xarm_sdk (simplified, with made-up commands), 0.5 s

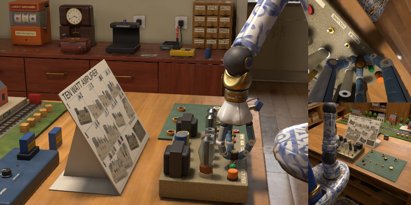R 352 228 87, 1 0 -100, -31 95 0, 20, tips 0 -17 146, 17 10 146, -15 9 145. Base. Camera 341 1435 594, 17 -94 -30, -98 -18 0
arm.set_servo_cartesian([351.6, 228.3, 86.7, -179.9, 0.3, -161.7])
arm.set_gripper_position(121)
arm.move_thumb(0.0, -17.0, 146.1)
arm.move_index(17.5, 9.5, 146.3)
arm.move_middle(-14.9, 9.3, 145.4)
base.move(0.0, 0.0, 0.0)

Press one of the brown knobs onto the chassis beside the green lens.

arm.set_servo_cartesian([351.4, 228.1, 72.7, -179.9, 0.3, -161.7])
arm.set_gripper_position(31)
arm.move_thumb(1.0, -2.1, 138.0)
arm.move_index(-4.6, -3.4, 133.3)
arm.move_middle(3.1, 0.2, 135.4)
base.move(-0.1, -0.1, 0.0)
